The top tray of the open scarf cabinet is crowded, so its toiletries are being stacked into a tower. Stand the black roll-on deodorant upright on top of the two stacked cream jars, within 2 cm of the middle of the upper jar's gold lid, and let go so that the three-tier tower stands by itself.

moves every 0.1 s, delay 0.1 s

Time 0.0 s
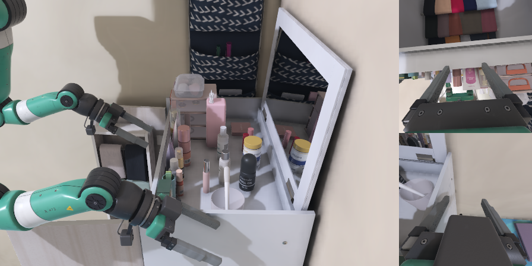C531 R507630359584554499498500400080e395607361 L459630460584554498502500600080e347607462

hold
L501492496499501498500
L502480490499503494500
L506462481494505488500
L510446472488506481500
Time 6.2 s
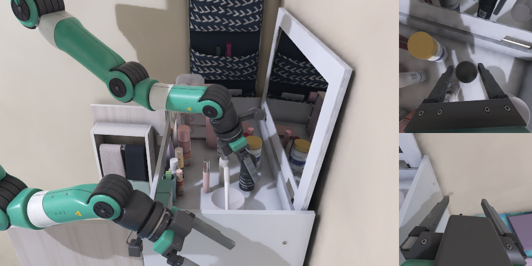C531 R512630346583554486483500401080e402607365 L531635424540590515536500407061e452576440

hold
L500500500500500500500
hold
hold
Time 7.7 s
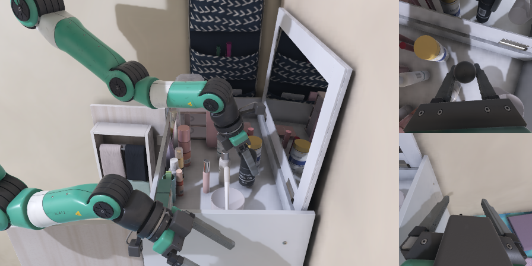C531 R512630346583554486483500401080e402607365 L531630424540591515536500407042e453575440

L501438506
L502446510
L503459513
L502475511
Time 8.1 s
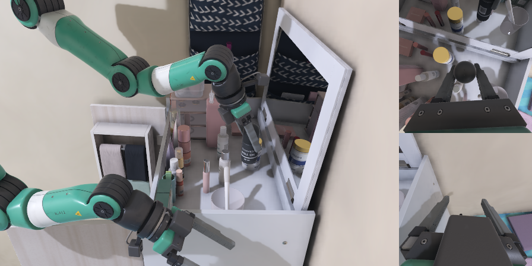C531 R512629346583554486483500401080e402607365 L532612425540591515536500407042e455572439

hold
L500495503
hold
hold
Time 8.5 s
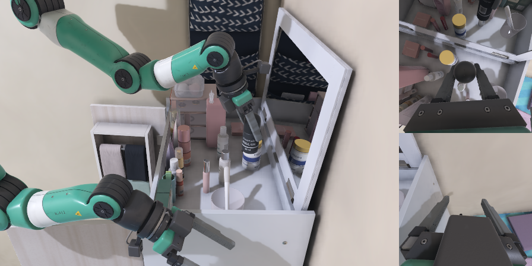C531 R512630346583554486483500401080e402607365 L532608428539591515536500407042e456570440

hold
L502500506500498500500
L503499512500495500500
L506499523500491500500
L508498532500488500500
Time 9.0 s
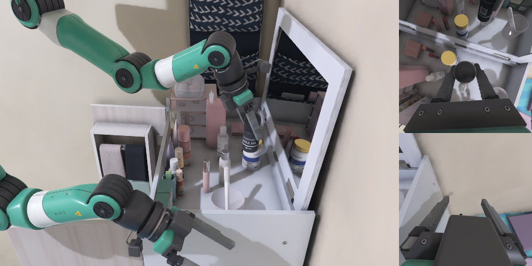C531 R512630346583554486483500401080e402607365 L533608430539591516538500408042e457570441

L510499540500486500500
L510500543500485500500
L509506539500487500500
L507512531500490499500
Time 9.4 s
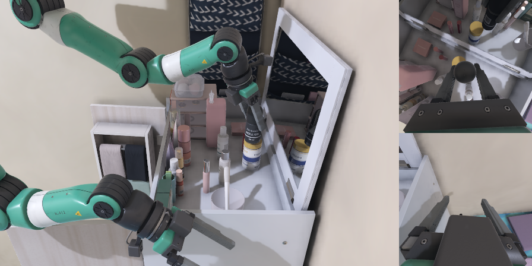C531 R512630346583554486483500401080e402607365 L536607442536591522551500414042e459568445

L504514519
L502514510
L501510504
L501507501
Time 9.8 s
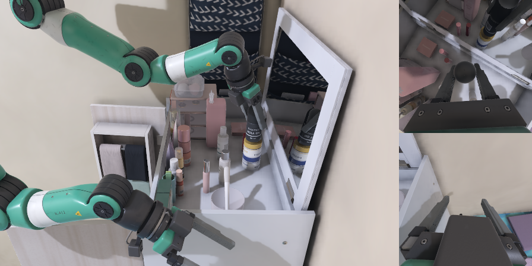C531 R512630346583554486483500401080e402607365 L537612448535591524557500418042e460569448

L501504500
hold
hold
hold
L500502500500500500524
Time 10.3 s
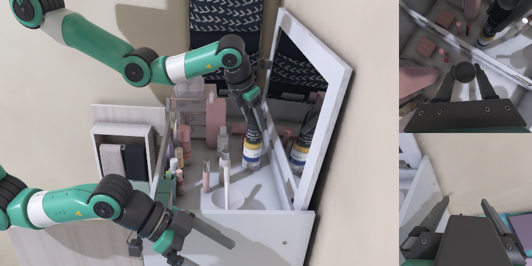C531 R512630346583554486483500401080e402607365 L537613448535591524557500418042e460569449

hold
hold
hold
hold
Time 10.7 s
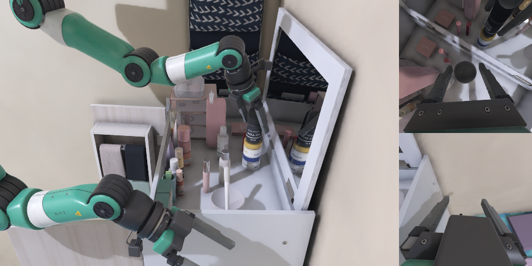C531 R512630346583554486483500401080e402607365 L537613448535591524557500418066e460569449

hold
L497496498500500500504
L493491495
L486485489501500499510
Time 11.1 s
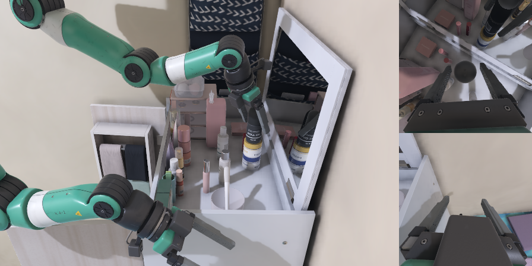C531 R512630346583554486483500401080e402607365 L537613448535590524557500418070e460570449

L476479483502500498500
L466478476503500496500
L457480471504500495500
L456486470504500495500
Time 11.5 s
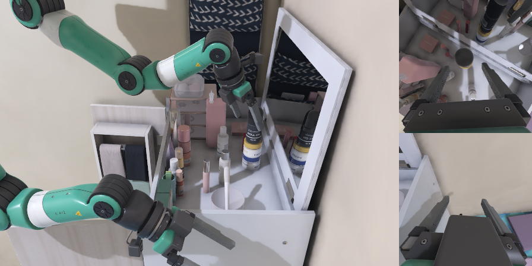C531 R512630346583554486483500401080e402607365 L530607443538589526557500418080e456574446

L461492474504500496500
L472496482503500497500
hold
hold
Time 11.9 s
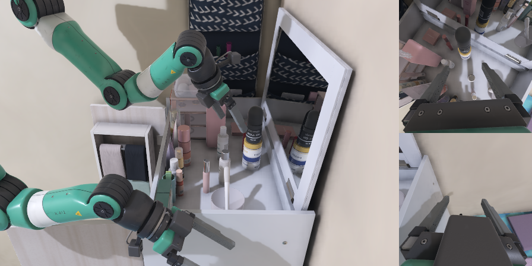C531 R512630346583554486483500401080e402607365 L518604435542586529557500418080e448581440

hold
hold
hold
hold
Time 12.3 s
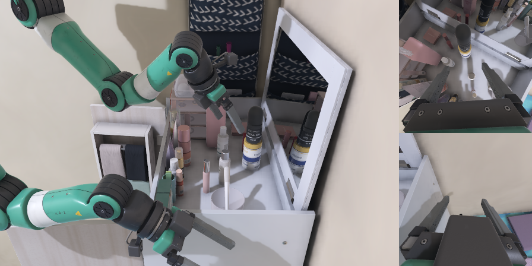C531 R512630346583554486483500401080e402607365 L517604434542586529557500418080e447582439

hold
hold
hold
hold
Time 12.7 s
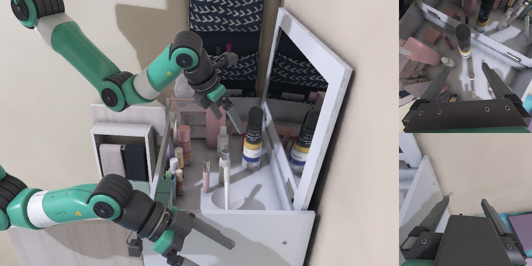C531 R512630346583554486483500401080e402607365 L517604434542586529557500418080e447582439

done
